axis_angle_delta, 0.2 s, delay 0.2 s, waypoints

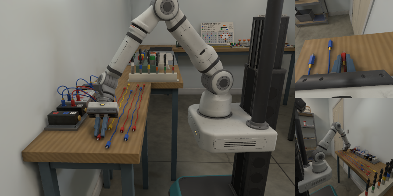R 558 268 15, 7 76 -64, 100 -9 0, 13. Base. Camera 397 1028 411, -2 -94 -33, -100 3 -2

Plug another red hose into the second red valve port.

position: 0.0 -2.9 7.6; rotation: -0.84 -0.33 0.44 10.8; gripper: 0.0
base: 0.0 0.0 0.0
